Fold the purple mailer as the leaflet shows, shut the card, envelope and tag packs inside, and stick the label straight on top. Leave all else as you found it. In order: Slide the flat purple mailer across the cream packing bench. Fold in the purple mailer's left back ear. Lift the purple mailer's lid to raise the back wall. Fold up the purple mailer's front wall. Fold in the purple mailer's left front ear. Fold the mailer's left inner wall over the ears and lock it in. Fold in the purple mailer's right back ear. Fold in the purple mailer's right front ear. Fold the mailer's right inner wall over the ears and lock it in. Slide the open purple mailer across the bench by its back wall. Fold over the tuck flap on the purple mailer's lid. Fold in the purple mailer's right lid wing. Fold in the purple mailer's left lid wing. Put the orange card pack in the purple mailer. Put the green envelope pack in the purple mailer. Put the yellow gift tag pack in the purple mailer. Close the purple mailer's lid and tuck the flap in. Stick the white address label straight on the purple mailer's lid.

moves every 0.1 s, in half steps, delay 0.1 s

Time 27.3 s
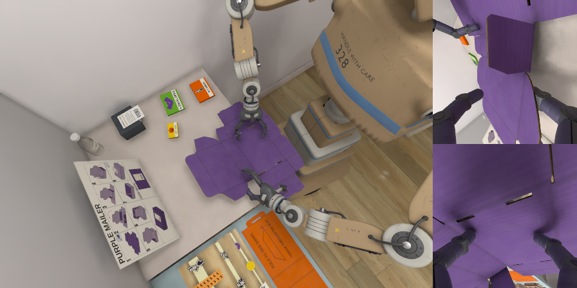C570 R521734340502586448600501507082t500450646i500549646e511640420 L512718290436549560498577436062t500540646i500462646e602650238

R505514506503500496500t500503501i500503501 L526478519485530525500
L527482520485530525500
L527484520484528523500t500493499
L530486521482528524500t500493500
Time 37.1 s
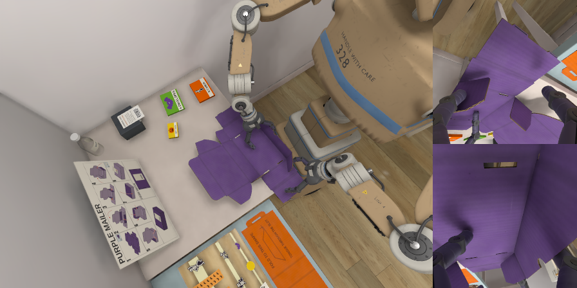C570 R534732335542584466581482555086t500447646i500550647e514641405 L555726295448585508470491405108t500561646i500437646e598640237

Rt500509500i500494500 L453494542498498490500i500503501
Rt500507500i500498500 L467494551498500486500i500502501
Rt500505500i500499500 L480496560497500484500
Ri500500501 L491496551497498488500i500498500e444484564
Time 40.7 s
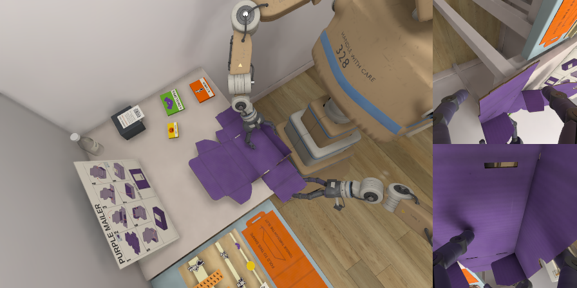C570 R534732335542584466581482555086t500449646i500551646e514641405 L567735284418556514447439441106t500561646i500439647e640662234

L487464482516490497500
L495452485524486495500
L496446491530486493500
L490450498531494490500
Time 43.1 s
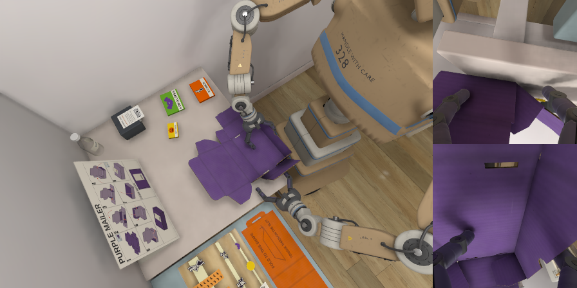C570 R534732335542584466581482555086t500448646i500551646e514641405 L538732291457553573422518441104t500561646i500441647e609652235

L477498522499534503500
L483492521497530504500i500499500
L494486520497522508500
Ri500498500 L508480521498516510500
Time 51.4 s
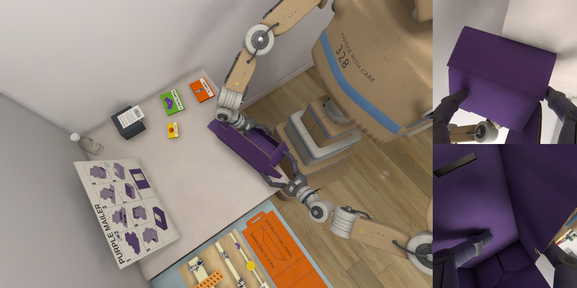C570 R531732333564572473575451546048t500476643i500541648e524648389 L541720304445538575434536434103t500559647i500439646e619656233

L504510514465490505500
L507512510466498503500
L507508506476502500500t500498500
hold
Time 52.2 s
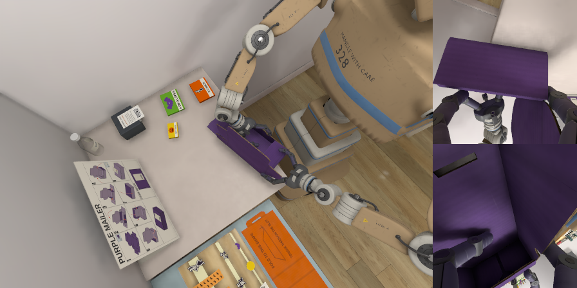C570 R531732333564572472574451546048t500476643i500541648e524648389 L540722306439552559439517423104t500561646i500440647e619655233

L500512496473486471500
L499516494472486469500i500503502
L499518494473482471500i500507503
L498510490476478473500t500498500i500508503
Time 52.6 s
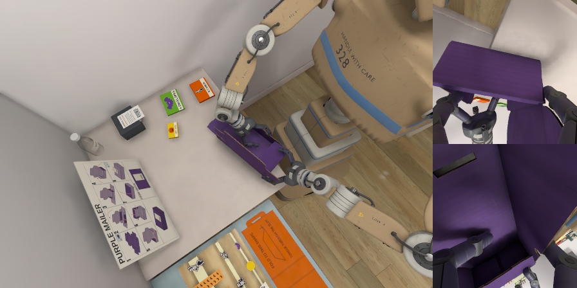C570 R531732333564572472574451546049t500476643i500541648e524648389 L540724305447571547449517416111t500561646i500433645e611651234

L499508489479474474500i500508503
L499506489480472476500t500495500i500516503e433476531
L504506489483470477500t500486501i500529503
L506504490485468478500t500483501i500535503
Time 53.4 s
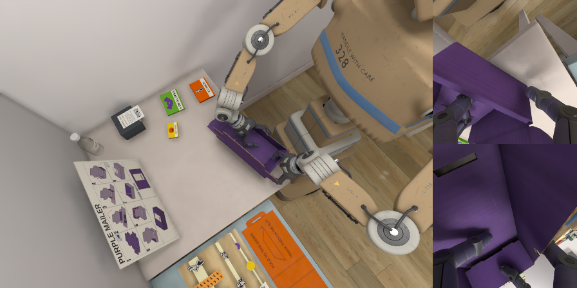C570 R531732333564572472575451546049t500475643i500540648e524648389 L541727302464592515492513401056t500535647i500463648e589645245

L516504501498464481500t500518499i500475496
L517504508500464482500t500504500
L516504510500464482500t500501500e471490531
L513502509500466482500t500494500i500502501e469478532
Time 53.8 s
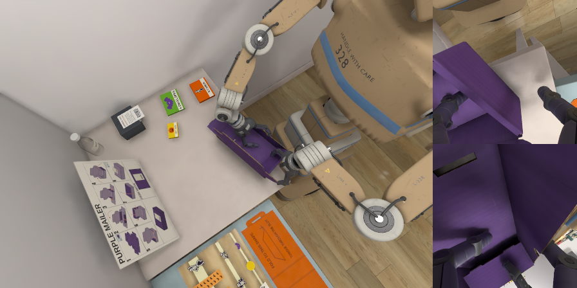C570 R531732333564572472575451546049t500475643i500540648e523648389 L544729302474597506520511403100t500555646i500439645e583644252

L511502508501468484500t500490500i500514503e475482527
L509502509501472488500t500490500i500517503e482488522
L509502509502474490500e483490521
L506502508502476490500e486492518
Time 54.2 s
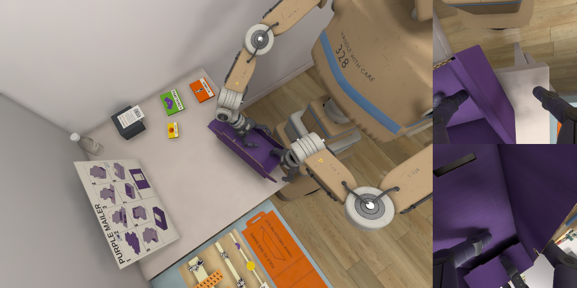C570 R531732333564572472575451546049t500474643i500540648e524648389 L547730304484599502543509410087t500546646i500443646e578641257

L505502506502478490500e491498513
L504500509503478492500i500507501e491494513
L504502509501478493500t500499500i500507501e491494513
L504502509501480493500t500497500i500508501
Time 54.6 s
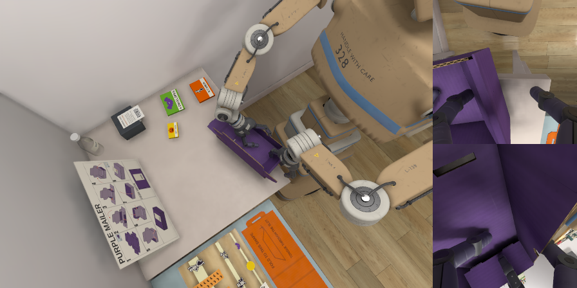C570 R531732333564572472575451546049t500474643i500540648e523648389 L548730306490600502558508419078t500544646i500449647e575639260

L504500509501482493500t500496500i500508500
L502500508502486495500t500495500i500509500e493496512
L499498507500492496500t500495499i500509499
L497496508498496496500t500494499i500509499
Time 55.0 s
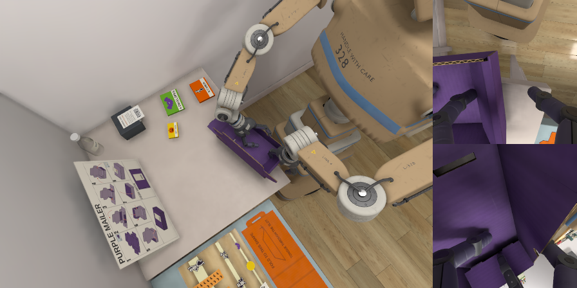C570 R531732333564572472575451546049t500474643i500540648e523648389 L548730307494600503568506427070t500540646i500454647e574639263

L496494506t500494499i500509499
L496494506499498498500t500494500i500510500
L496494506498498496500t500495500i500510500
L496494506t500496500i500510499
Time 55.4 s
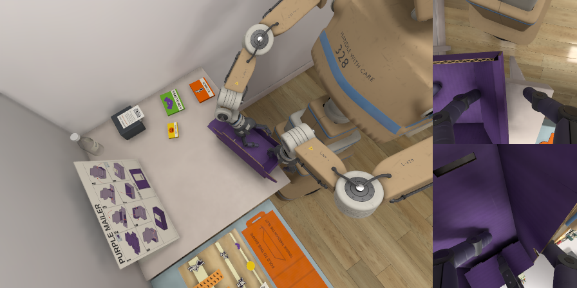C570 R531732333564572472575451546049t500474643i500540648e524648389 L547730308496600502570504429057t500533645i500459646e572638265

L496494506499498498500t500496500i500510499
L499494507499498498500t500496500i500509499e490486516
L499494507498498496500t500496500i500509499e492490515
L496494506t500496500i500509499e494494511
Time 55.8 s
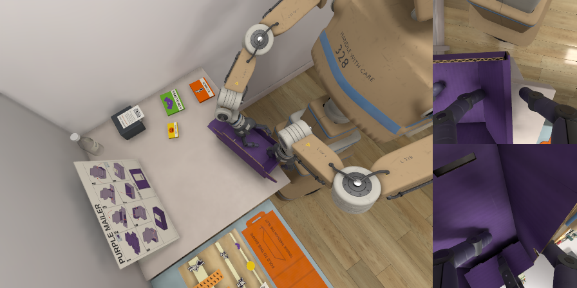C570 R531732333564572472575451546049t500474643i500540648e523648389 L546729310498600501571502430046t500527645i500465646e571637268

L496494506499498498500t500496500i500508499e492490515
L496494506497498499500t500496499i500508499
Lt500496499i500508499
Li500508499
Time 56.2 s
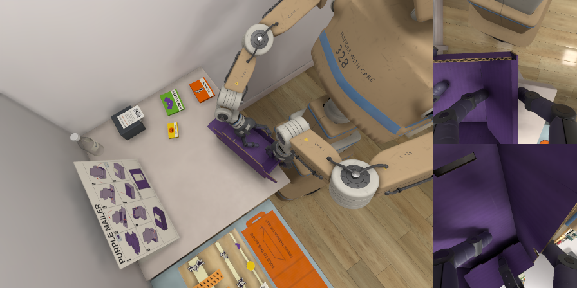C570 R531732333564572472575451546049t500474643i500540648e523648389 L545728311500600500572500431036t500523645i500470646e569635271

Lt500496500
Lt500495499i500508498
Lt500493499i500509498
Lt500492498i500511498
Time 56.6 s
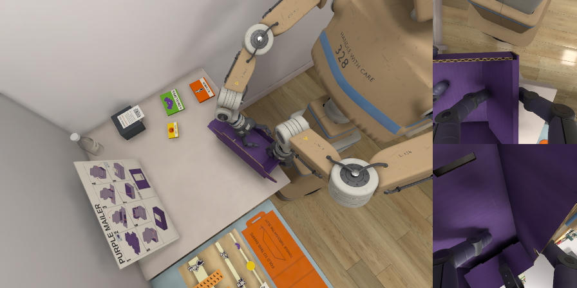C570 R531732333564572472575451546049t500474643i500540648e523648389 L545728311500600500572500431032t500522645i500473646e569635271

Lt500491498i500512498
Lt500490497i500512497
Lt500489497i500512497
Lt500492498i500507498
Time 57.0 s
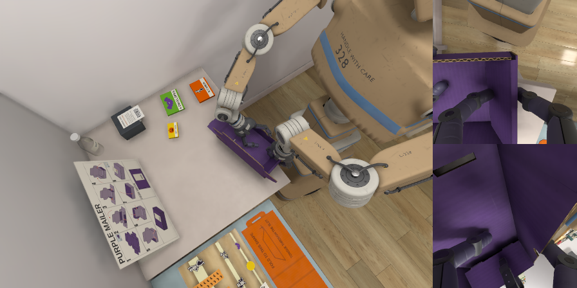C570 R531732333564572472575451546049t500474643i500540648e523648389 L545728311500600499572500431025t500519645i500478645e569635271

Lt500494499i500503500
Lt500496499i500500501
L498504505496500495500t500498499i500501500
L496514506486500484500t500500499i500501499e478494566
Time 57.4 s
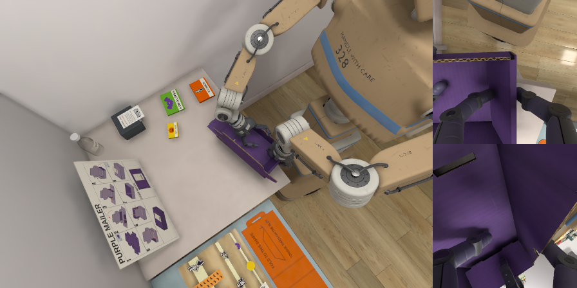C570 R531732333564572472575451546049t500474643i500540648e523648389 L545728311500600499572499431024t500519646i500479646e569635271

L496520506482500480500t500497500i500503500e475492587
L497514504484500485500t500493498i500507498e483496572
L501508502491498491500t500483494i500519494e492502544
L504504498t500473488i500531486
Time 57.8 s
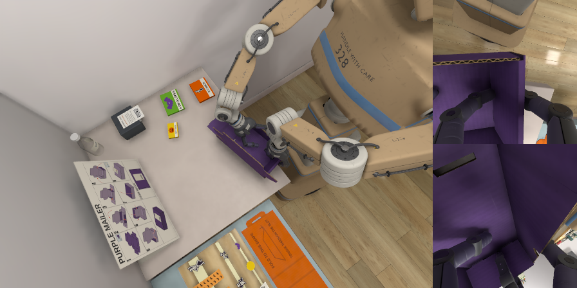C570 R531732333564572472575451546049t500474643i500540648e524648389 L545731311511599489571484432024t500521646i500480645e565633284

L505502497t500469484i500536480
L504498498i500533481
Lt500473485i500533480
Lt500475487i500533481
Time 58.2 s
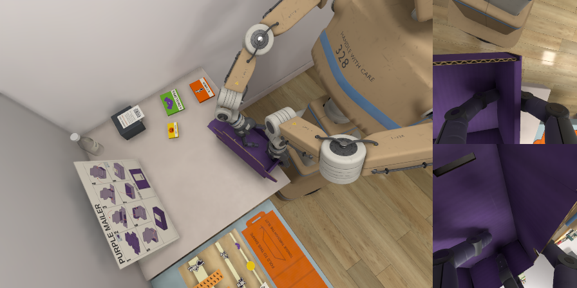C570 R531732333564572472575451545049t500474643i500540648e523648389 L546732310513598488571482432011t500514644i500487644e565633285

Li500532482
Lt500475487i500533480
L501498502
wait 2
R506508504503502496500 L505498497500502500500t500475486i500534479
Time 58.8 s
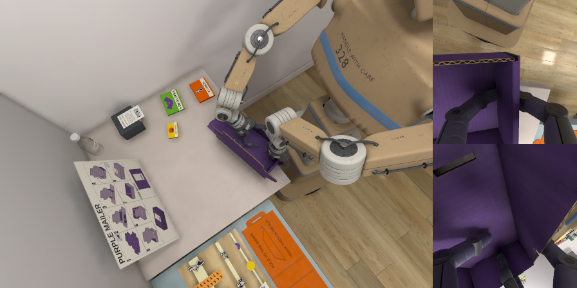C570 R531732333564572472575451545049t500474643i500540648e523647389 L546732310513598488571483432010t500513644i500487644e565633284

R507508501503504496500 L508498494500504500500
R512510503503510496500 L507498492500510500500
R519508507504516498500 L505498491499516498500
R524508509505520497500 L503498492497520499500
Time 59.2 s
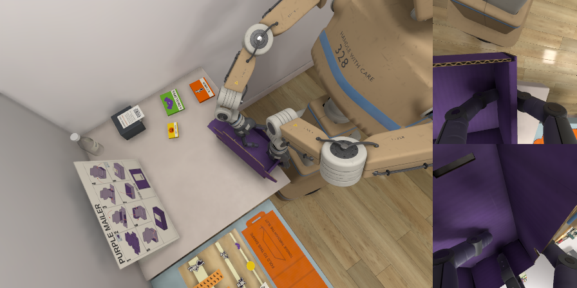C570 R531732333563571470576451544049t500475643i500540648e523648390 L546732309512599488569483430009t500511643i500486644e565633283

R527508510505522496500 L503498492498522501500t500478488i500535478
R527510511505524496500 L501498493500522500500
R525510510505522496500 L499498494499520498500
R519510509505514496500 L500498496499514498500
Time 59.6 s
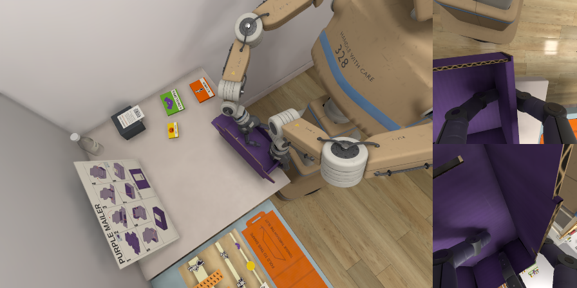C570 R535732333558572461581451532049t500472643i500538647e517649403 L546732308510599486558483421009t500511643i500486644e565632283

hold
hold
L503498496511500508500
L505496496520500515500
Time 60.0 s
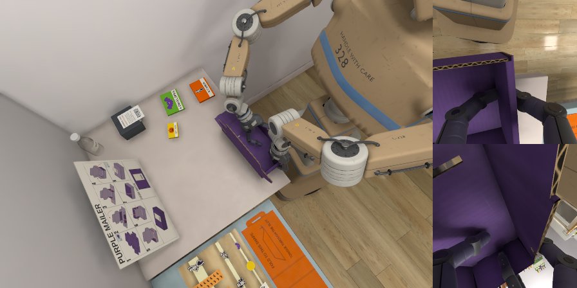C570 R536731333556571458583451528049t500472644i500537647e517651407 L546732307510598485553482417009t500511643i500486644e565632283

L504496494525500519500
L503496496526500519500
L503496496527500520500i500536476e536502421
L504494498526500519500
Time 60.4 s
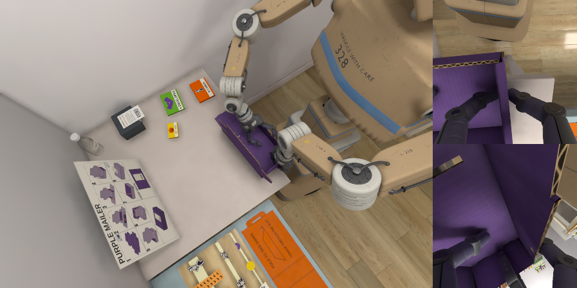C570 R536731333556571458583451527049t500472644i500537647e517651407 L546732307498600501554502416008t500510643i500486645e570632268

L502494499517502512500
Lt500482490i500538474
L499494503503500501500
hold
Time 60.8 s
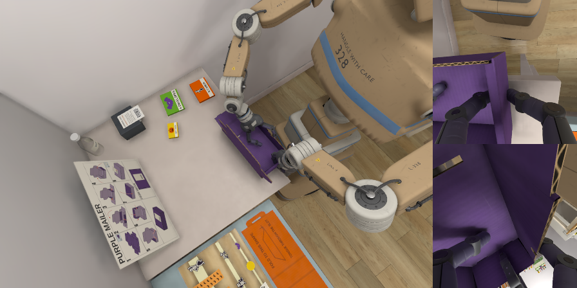C570 R536731333556572458583451527049t500472644i500537647e516651407 L546732306490599512553516417007t500508642i500485646e575632258

Lt500486493i500530482
L499494503501500502500t500495498i500511495
Lt500501500i500499500
L501494502t500503500i500497500
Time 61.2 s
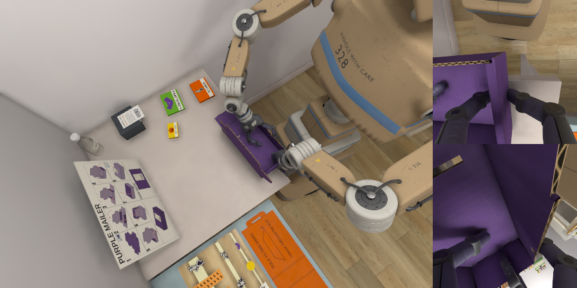C570 R536731333556572458583451527049t500472644i500537647e516651407 L546732307490599513554516417008t500509642i500485646e575632258

L501496502
Li500501499
Lt500499499
L503498501499500498500t500498499
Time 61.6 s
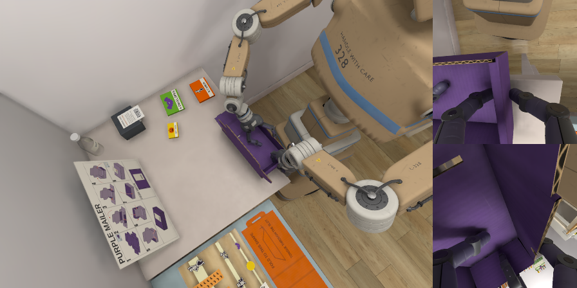C570 R536731333556572458583451527049t500472644i500537647e516651407 L546731307489599513553517417018t500513643i500479647e575632258

L502498499496500497500i500504498
L500500500490498494500t500497499i500505498
L496502502486496489500
L495502504480496485500i500505499
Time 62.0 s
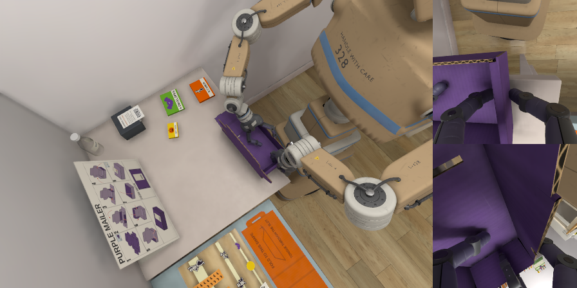C570 R536731333556572458583451527049t500472644i500537647e516651407 L546731307491599510554513417017t500513642i500480646e574632260

L493504503476494482500t500505503i500503500
L493506503476494482500t500499501i500509497
L494506505480494485500t500491497i500518493
L497502504487496491500t500479490i500529486
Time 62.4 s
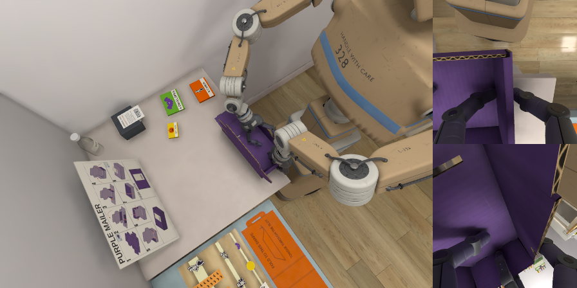C570 R536731333556572458583451527049t500472644i500537647e516651407 L545733307503600495558494419016t500515644i500483645e568632274

L499500503493498494500t500474485i500531482
Li500525485
Lt500473484i500526485
Li500525486
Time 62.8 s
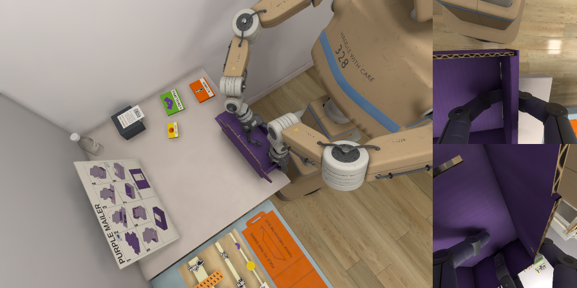C570 R536731333556572458583451527049t500472644i500537647e516651407 L545733307509599489559485420002t500512643i500493642e566633281

hold
L498498505
L499502503
L501506502
hold
hold
L502498499500500500500
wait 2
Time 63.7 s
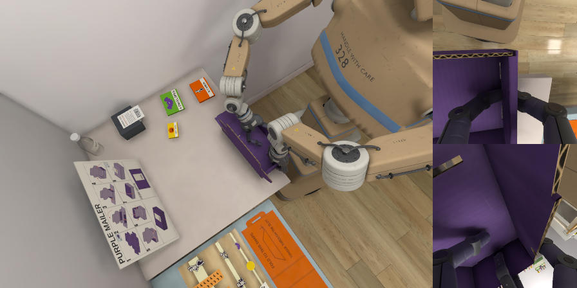C570 R536731333556572458583451527049t500472644i500537647e516651407 L545733306509599489559486420002t500510643i500492642e566633281

hold
L502498499
Lt500474484i500526487
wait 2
Lt500475485i500525487
Lt500487494i500513495
Lt500501500i500501500
Lt500502500i500498500
Lt500504499i500496500
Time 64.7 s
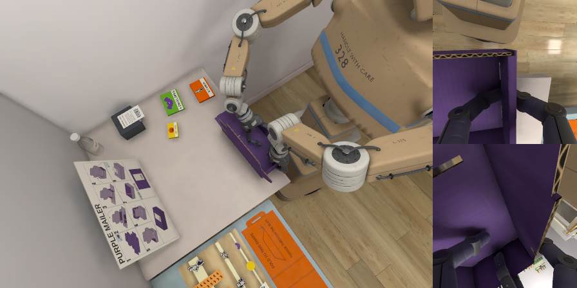C570 R536731333556572458583451527049t500472644i500537647e516651407 L545733306509599489559486420004t500511643i500491643e566633280

Lt500511501i500487502
Lt500515502i500484503
Lt500511503i500483503
Li500487502
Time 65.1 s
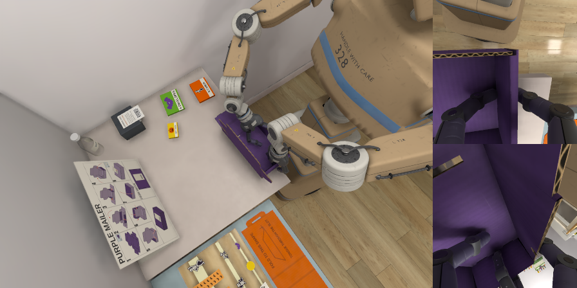C570 R536731333556571458583451527049t500472644i500537647e516651407 L545733306509599489559486420026t500522644i500480645e566633280

Li500491501
hold
L503498501i500497501
Li500499501
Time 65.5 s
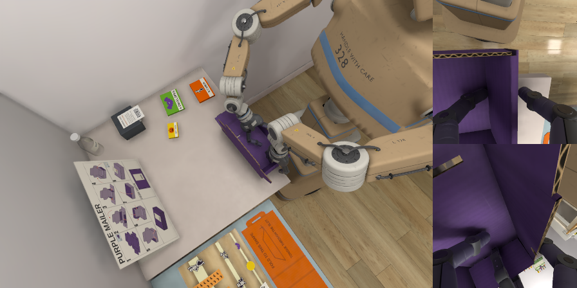C570 R536731333556572458583451527049t500472644i500537647e516651407 L545733306509599489559486420043t500527646i500468646e566633280

Li500501501
Li500502501
Lt500499500i500499500
L502502499t500495499i500507499
L501504502t500485495i500522493
Lt500479492i500532488
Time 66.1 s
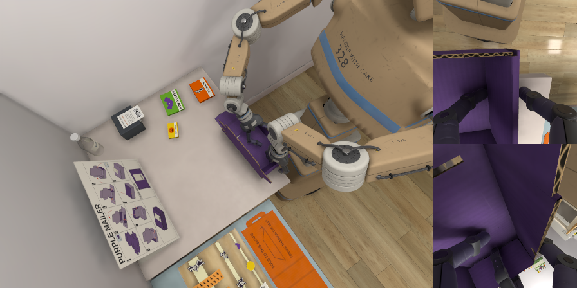C570 R536731333556571458583451527049t500472644i500537647e516651407 L545733307509599489559486420041t500526646i500469647e566633280

L502498499t500475488i500539481
Li500530485
L500492500i500523489
Lt500477489i500523490
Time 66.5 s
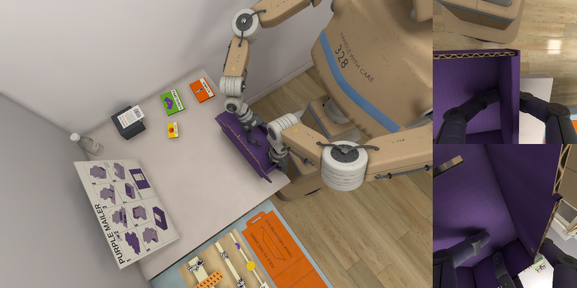C570 R536731333556572458583451527049t500472644i500537647e516651407 L545734306509599488559485421003t500511641i500492640e566634281

L501492502
Lt500476488i500524488
Lt500475486i500526485
Li500527484
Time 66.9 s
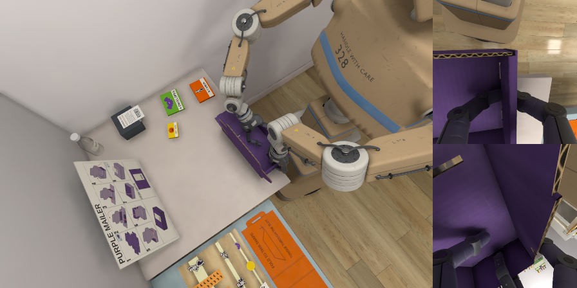C570 R536731333556572458583451527049t500472644i500537647e516651407 L545733306509599489559485420002t500510643i500491642e566633281

Lt500475485
hold
L500498504
L500502504
L500506504
L499508503
L499512503t500474485i500526486
L502514504
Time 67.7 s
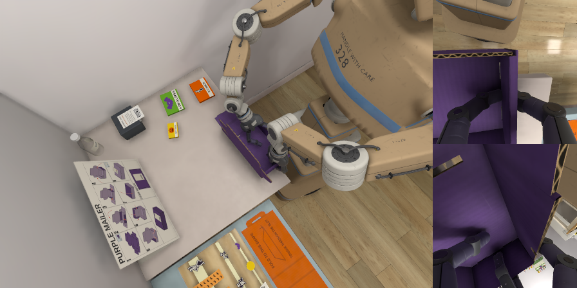C570 R536731333556572458583451527049t500471644i500537647e516651407 L545734306509599488559485421002t500510643i500492641e566633281

L502514504t500476487i500529483
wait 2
R506508504 L501514502
R505502502503500496500t500489502i500499499
R511490499501500497500t500487502i500504499
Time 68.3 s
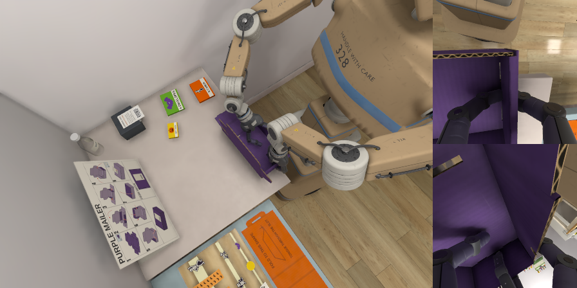C570 R536731333556572458583451527050t500471644i500537647e517651407 L545734306509599488559485420002t500510643i500492641e566634281

R516474497497498499500t500489502i500503500
R518462491490494502500t500491501i500504500
R519456489485490505500t500499500i500499500
R508460489480488509500t500501500
